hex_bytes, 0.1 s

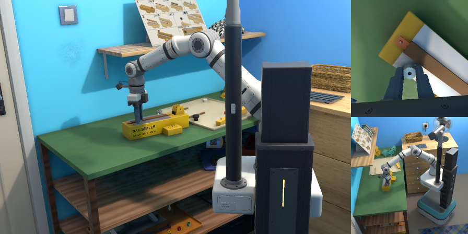R -189 532 1695, 0 100 0, 30 0 95, 19. Base. Camera 624, -1 30 95, 100 5 0

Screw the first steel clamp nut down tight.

7FF7FF8007ED8117D5B0F800800800
